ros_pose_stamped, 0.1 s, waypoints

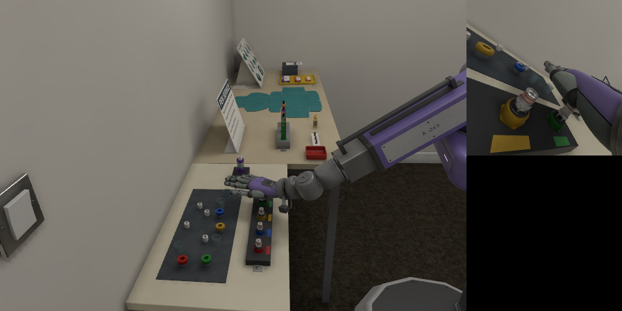R 686 130 8, 49 -12 -86, 84 -21 51, 26, tips 56 104 74, 27 141 92, 5 149 97, -18 141 93, -39 121 81. Base. Camera 423 1030 671, 28 -84 -46, -96 -29 -6
pose: {position: {x: 0.6865, y: 0.1305, z: 0.0082}, orientation: {x: 0.760, y: 0.595, z: 0.161, w: 0.207}}
gripper: {position: 0.0264}
thumb: {thumb_x: 0.0556, thumb_y: 0.1037, thumb_z: 0.0742}
index: {index_x: 0.0266, index_y: 0.1408, index_z: 0.0916}
middle: {middle_x: 0.0047, middle_y: 0.1494, middle_z: 0.0966}
ring: {ring_x: -0.0175, ring_y: 0.1411, ring_z: 0.0930}
little: {little_x: -0.0394, little_y: 0.1205, little_z: 0.0807}
base: {forward: 0.0000, left: 0.0000, turn_left: 0.000}

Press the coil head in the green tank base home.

pose: {position: {x: 0.6874, y: 0.1252, z: 0.0022}, orientation: {x: 0.764, y: 0.590, z: 0.160, w: 0.207}}
gripper: {position: 0.0273}
thumb: {thumb_x: 0.0555, thumb_y: 0.1036, thumb_z: 0.0742}
index: {index_x: 0.0266, index_y: 0.1404, index_z: 0.0911}
middle: {middle_x: 0.0044, middle_y: 0.1490, middle_z: 0.0973}
ring: {ring_x: -0.0176, ring_y: 0.1410, ring_z: 0.0930}
base: {forward: -0.0003, left: 0.0003, turn_left: 0.000}
